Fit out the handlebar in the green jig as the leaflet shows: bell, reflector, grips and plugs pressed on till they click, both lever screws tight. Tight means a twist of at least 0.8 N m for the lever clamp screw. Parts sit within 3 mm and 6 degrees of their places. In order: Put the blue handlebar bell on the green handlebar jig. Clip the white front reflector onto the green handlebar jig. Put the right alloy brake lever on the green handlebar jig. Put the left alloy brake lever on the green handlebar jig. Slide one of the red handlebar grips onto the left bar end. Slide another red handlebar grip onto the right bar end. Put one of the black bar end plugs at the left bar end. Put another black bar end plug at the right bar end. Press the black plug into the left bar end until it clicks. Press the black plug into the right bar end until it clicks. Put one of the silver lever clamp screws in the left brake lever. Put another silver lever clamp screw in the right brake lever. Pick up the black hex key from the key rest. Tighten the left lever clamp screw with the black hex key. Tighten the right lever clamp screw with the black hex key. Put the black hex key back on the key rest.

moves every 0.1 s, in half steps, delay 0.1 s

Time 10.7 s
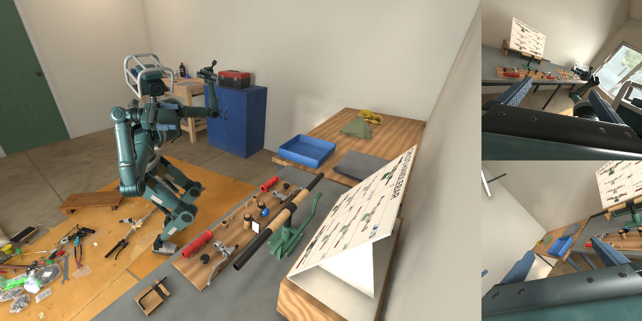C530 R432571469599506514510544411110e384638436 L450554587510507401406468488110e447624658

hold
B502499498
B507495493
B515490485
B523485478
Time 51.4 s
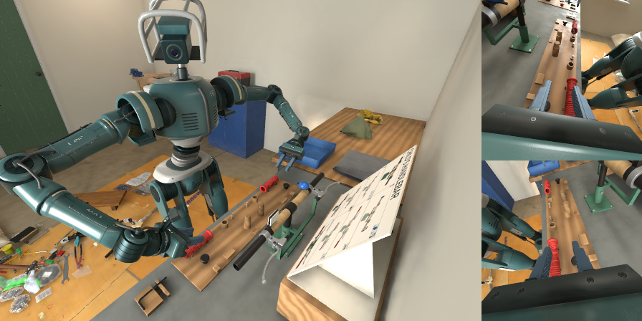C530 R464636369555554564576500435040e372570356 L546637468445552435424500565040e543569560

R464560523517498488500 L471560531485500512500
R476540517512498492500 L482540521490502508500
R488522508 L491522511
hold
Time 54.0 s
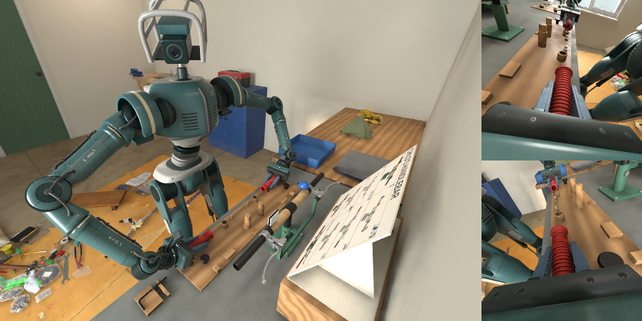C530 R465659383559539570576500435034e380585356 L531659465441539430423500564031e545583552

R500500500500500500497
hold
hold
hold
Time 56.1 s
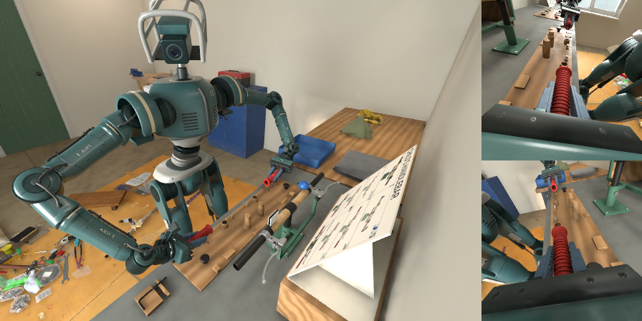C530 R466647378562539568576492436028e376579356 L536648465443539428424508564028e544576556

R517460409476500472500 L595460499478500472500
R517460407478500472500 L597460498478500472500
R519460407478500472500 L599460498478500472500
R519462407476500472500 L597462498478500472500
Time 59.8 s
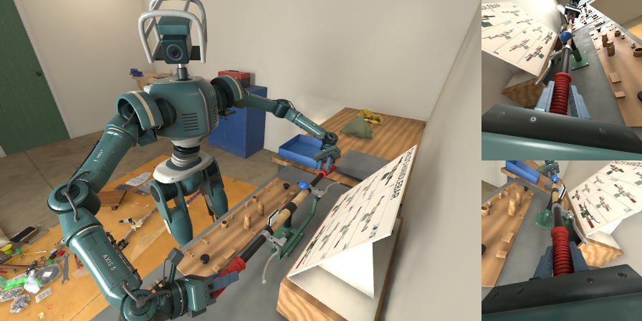C530 R494626331579530554558436450031e399585350 L588626446461529413440564548029e553583537

hold
hold
hold
L498498501505494496496
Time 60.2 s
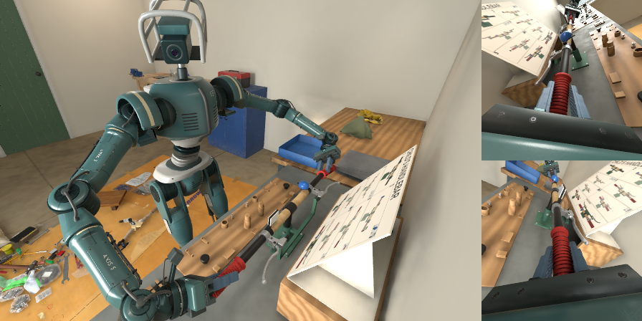C530 R494626331579530554558436450031e399585350 L588626446461529413440564548030e553583537

L498498501508490493509
L496496499508490493500
L494496496506494494500
L490498491
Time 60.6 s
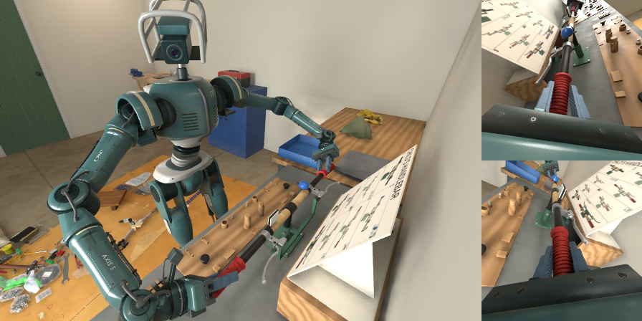C530 R494626331579530554558436450031e399585350 L587625446468535412440564548030e552580541

L490500489
hold
hold
hold
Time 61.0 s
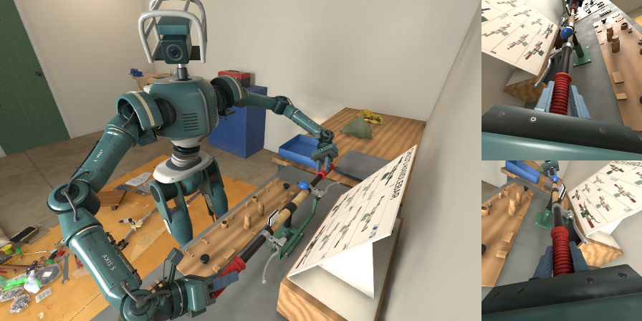C530 R494626331579530554558436450031e399585350 L585625444469536412440564548030e552579542

R501500502500500500507 L497500497500498500507
R505500507 L494498494502498499500
R510500509 L490498489
R513500513 L489500487
R514500516502498499500 L486500484
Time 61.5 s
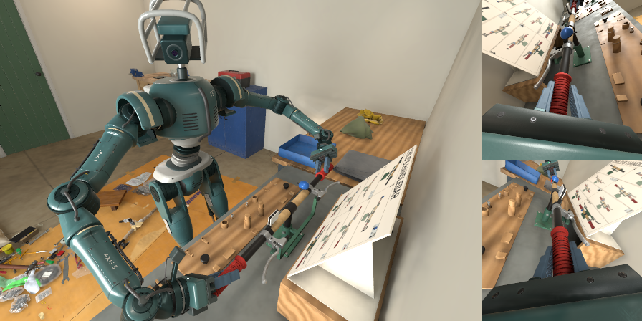C530 R495626332579530554558436450031e399586350 L584625443470537412440564548030e552579542

R517500519 L482500479498502501500
R520502523 L478500472
R522500526 L474500467
R525500529 L471500466
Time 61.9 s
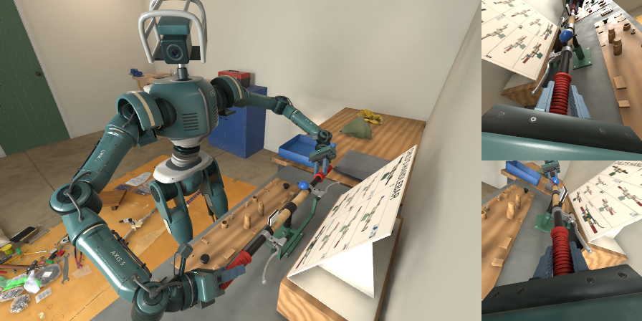C530 R498626336578530555559436450031e400586351 L581625440470537412440564548030e552579542

R527500529499500498500 L471502466
R527500529 L471502466
R528500531 L474502467
R524500528 L478502472
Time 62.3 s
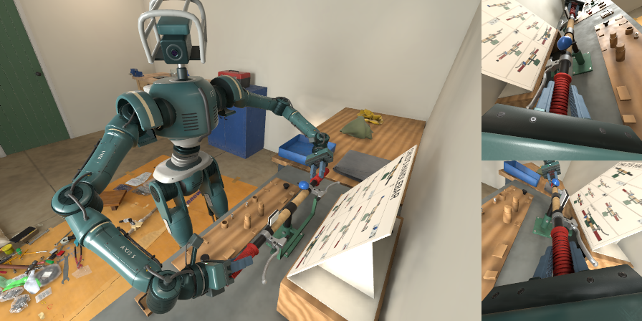C530 R504626342579529554558436450031e400587351 L575625432469537412440564548030e552581540

R520500523 L482502479
R513500514 L488502485
L493502492
hold
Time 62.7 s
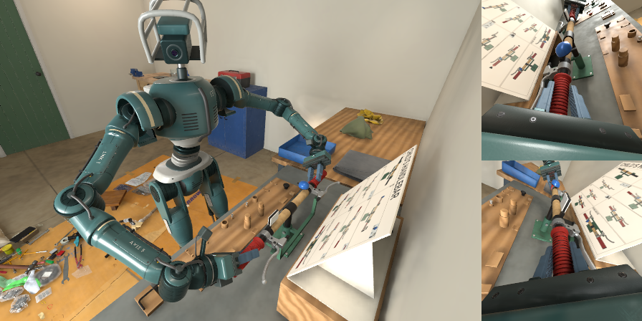C530 R508626347579529554558436450031e401588351 L572625428469537412440564548029e553581538

hold
hold
R510500509500498500490 L492500490501500502490
R517500518 L485500482
R520500523 L484500478
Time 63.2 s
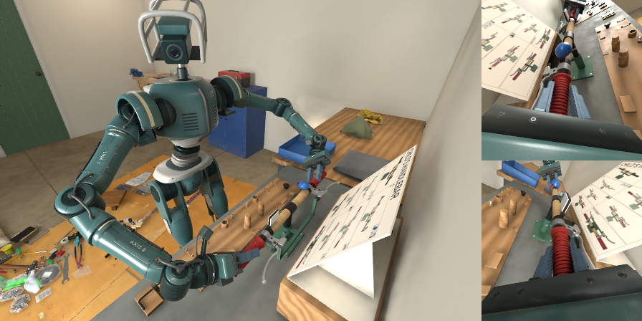C530 R508626348579529554558436450031e401588351 L571625427469537412440564548029e553581538

R520500521 L486500484
R520500521 L485500480498500501500
R522500526502498499500 L478500474
R525500529 L475500471
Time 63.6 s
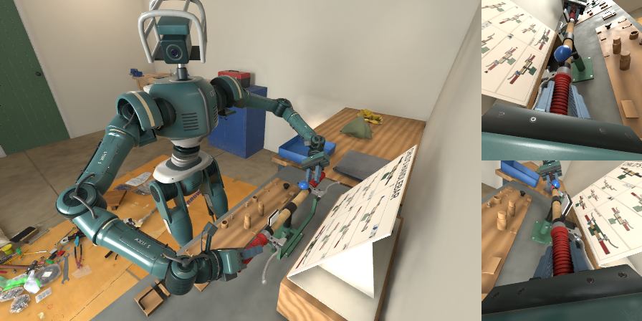C530 R510626350579530554558436450030e402589351 L569625425470538412440564548029e553582537

R528500533 L474500467
hold
R531500534 L472500467
hold
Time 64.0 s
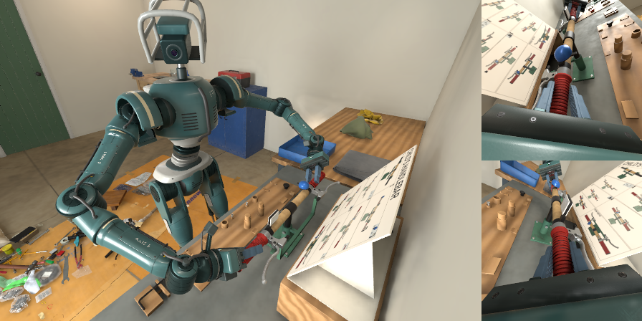C530 R510626350579530554558436450030e402589351 L569625425472539412440564548029e553581537

hold
R518500521 L482500479
R508500512 L490498491
R501500502 L498498501
R494500494 L505498507
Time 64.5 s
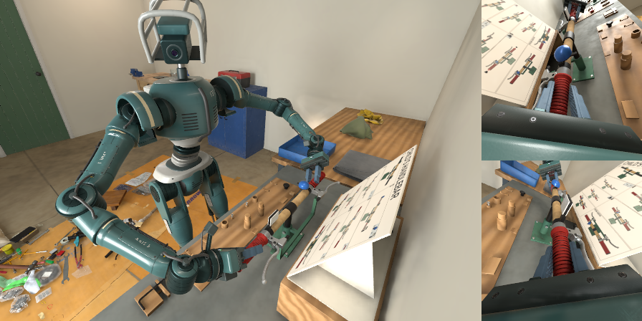C530 R510626350579530554558436450030e402588351 L569625425471539412440564548029e553581537

R493500492 L505498509
hold
hold
R494500496 L504500505
R497500499501498497515 L503500501501500502516
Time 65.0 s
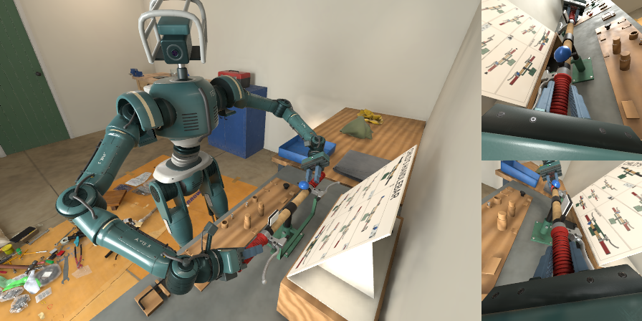C530 R510626350579530554559436450030e402589351 L569625425469537412441565548029e553582537

R498498501
hold
hold
R499498503 L499496503
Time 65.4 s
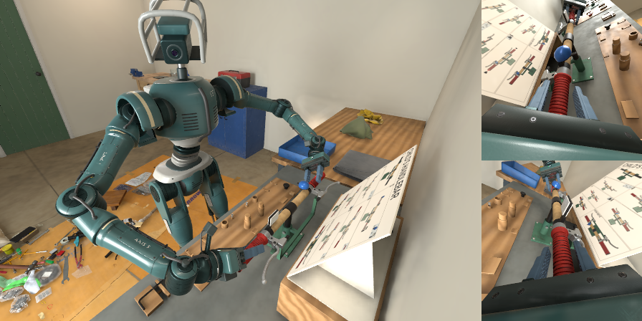C530 R510626350579529555558436450045e402589351 L569625425469537412440564548045e553582537

R489486506500500500500 L490484508
R477472512 L482472517
R467468514503506503500 L479468526501494502500
R460472512507514508500 L480472534504486505500
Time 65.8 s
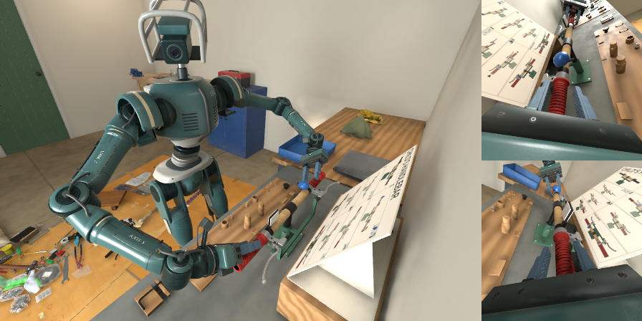C530 R507622352579529554558436450045e398587351 L567621427469537412440564548045e553580540

R453490506512528515500 L488492544509474514500
R447510499516542522500 L497512554514462521500
R439520496520550527500 L503526564517452526500
R439522494522552526500 L504528566519448525500
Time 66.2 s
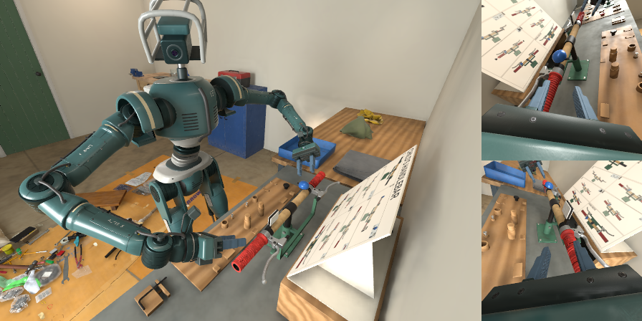C530 R497622353586535538551449431045e384580352 L565621437485541410424553538045e548574551

R449518494518542521500 L503524556516458522500
R461516497512532517500 L502518542512468517500
R469512496510526516500 L504518535511472513500
R470514498512526515500 L503516533509474514500
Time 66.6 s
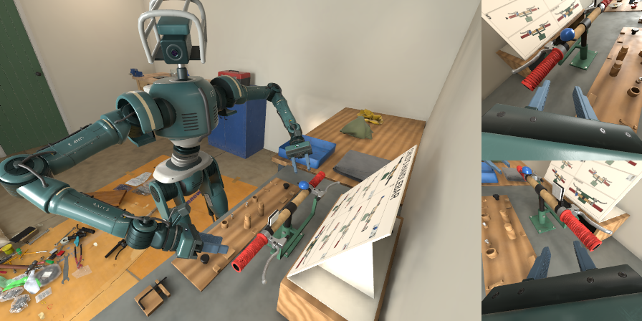C530 R487625352588545517535465413045e372570356 L565626448504551414409537518045e543566560

R474510498508522512500 L501512527508478512500
R481508500507518508500 L501510521507482508500
R487508498507514508500 L499508515505486507500
R487508500507514508500 L498510513505486509500
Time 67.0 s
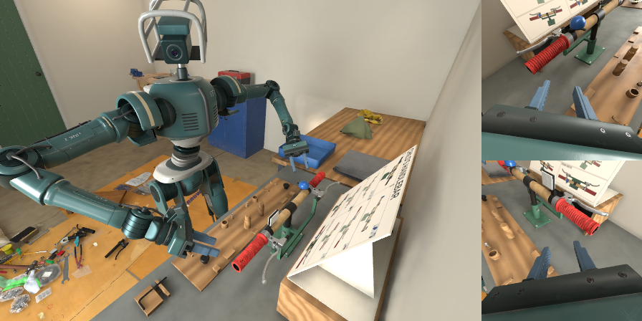C530 R482627351586551507524473407045e368566357 L566628453512556418405530506045e541563563

R487508500505514509500 L499510515505486509500
R486508503505514507500 L501508515506486506500
R488508502506514506500 L501508515506486506500
R486508503507516508500 L500508513505484509500
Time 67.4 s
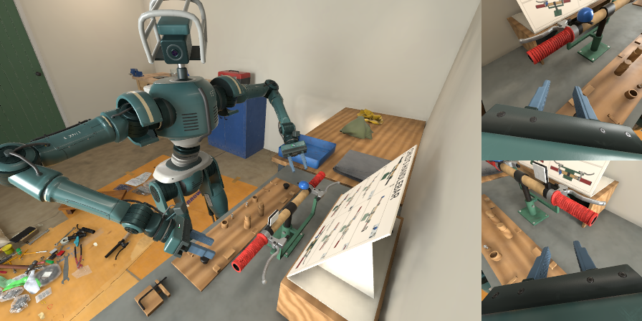C530 R479629352583555501516477404045e367564358 L565630456517560422403525498045e539563564

R489510504508518510500 L498510513506482511500
R489512504508520512500 L496514512508480510500
R491512503508522512500 L496512512508478510500
R489512504508524512500 L495512510508478510500
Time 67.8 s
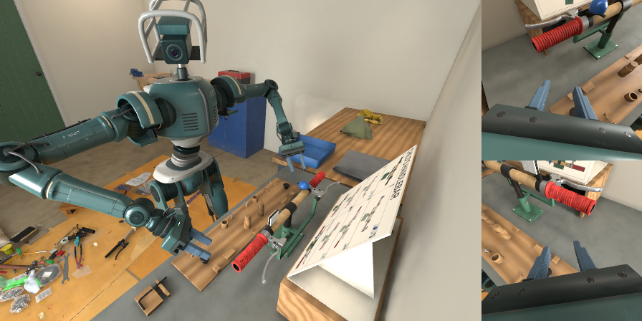C530 R477631352579562494505484401045e366564359 L565632459523565427403519486045e539563565

R488514508511526513500 L494516513508474512500
R491522516515538518500 L487524511513464519500
R491530522519550525500 L482530510517452526500
R490532527522554528500 L480532509520446527500e533518461
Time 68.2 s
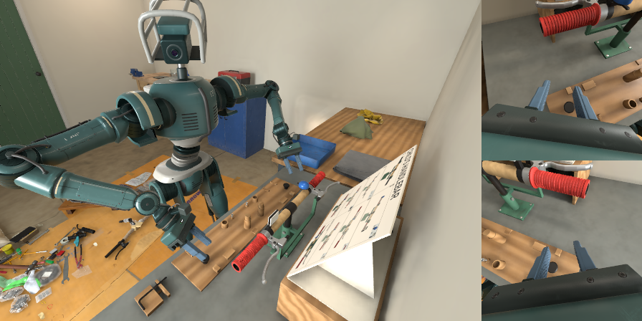C530 R474635355568571482483492402045e368565358 L563636462530573439407510465045e540564564

R489532529522554528500 L478532510520446527500e535520454
R489532529521552529500e563536474 L478530510519448525500e536518452
R490528525517546526500 L478528510516456522500
R492522520514536521500 L483520506512466517500
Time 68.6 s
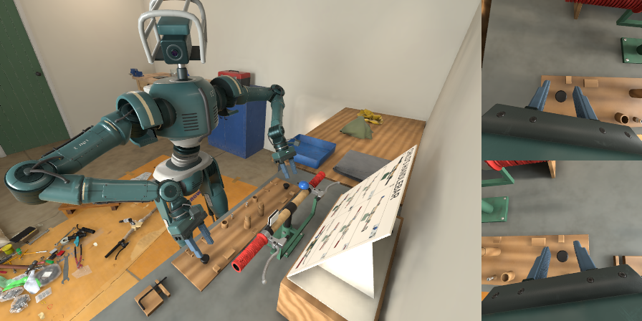C530 R472642361543586473448500415045e378573353 L558643464534586463425501434045e547568555

R493516515511524513500 L487514505511476513500
R496508508505512507500
R499502503501504502500 L498502501
hold
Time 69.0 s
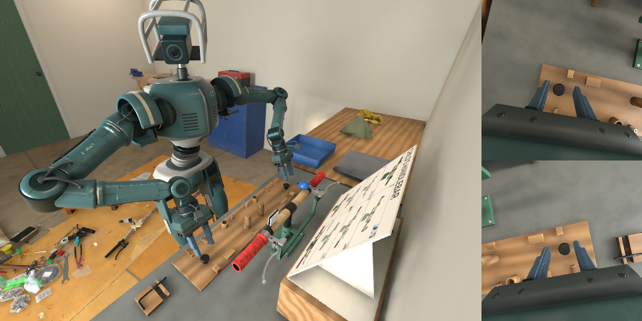C530 R471645363532591473435500424045e386577351 L556645464532591473435500424045e550570549

hold
R500516500 L500516500
R498532501 L498532501
R498544501 L496544501
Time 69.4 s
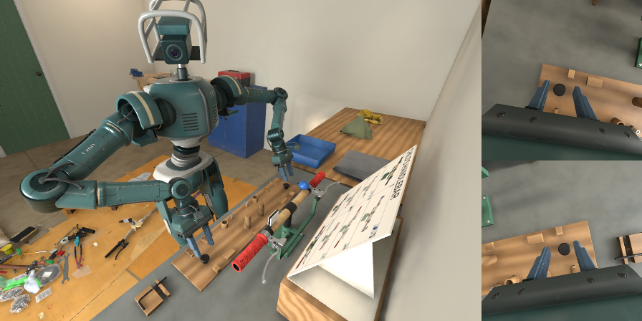C530 R471647363532591473436500424045e386577351 L556647465532591473435500424045e550571549

R498546501 L496544501
R500540500 L499540503
R497532499 L499532503
R500518500 L498520501
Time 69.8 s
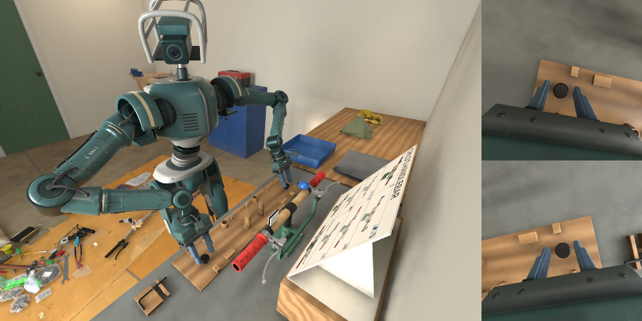C530 R471655363532591473436500424045e387581352 L555656465532591473435500424045e551574547

R498508501
hold
R500500500500500500460 L500500500500498500460
R500498500500500500460 L500500500500498500460
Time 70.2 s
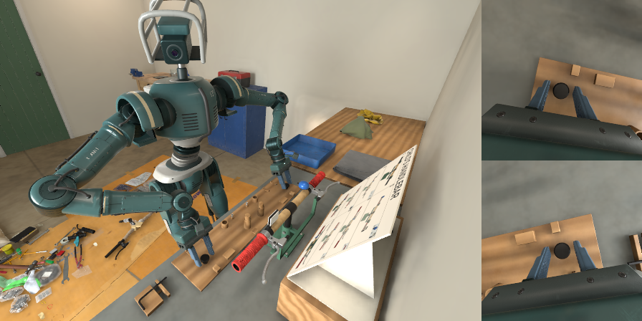C530 R471657363532591473436500424045e387582352 L555658465532591473435500424044e551575547

R500500500500500500460 L500500500500500500460
R500500500500500500466
hold
hold
hold
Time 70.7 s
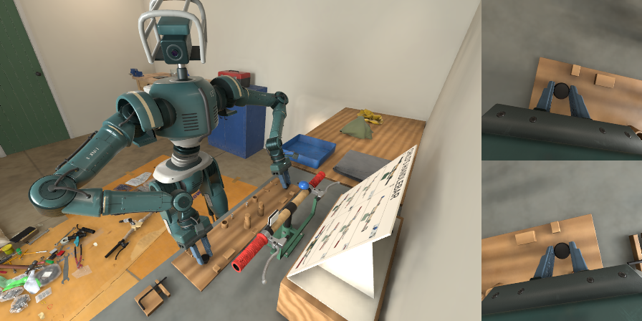C530 R471657363532591473436500424029e387582352 L555658465532591473436500424029e551575547

hold
R501478497502500499500 L502478499498500501500
R502458493506502498500 L504456501496498506500
R501450485514504493500 L513450502490496514500
R502458474523506488500 L523458498484494522500
R503468467531508485500 L529468498479494526500
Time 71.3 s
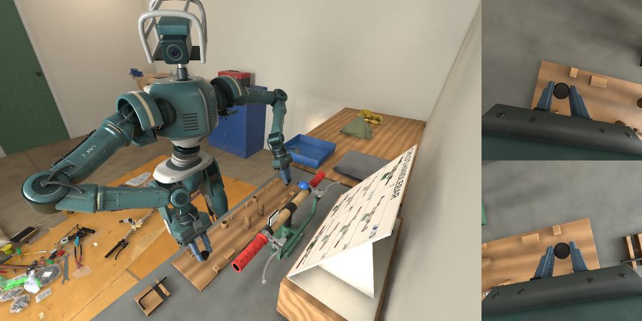C530 R471650362534591477435505425029e384578352 L556651465528591470437494423029e549572550

R505478466532508483500 L531478498478494529500
R505484466532508483500 L531484498478492529500
R505484465532508483500 L533484497478492529500
R504482463534508482500 L531484498476492529500
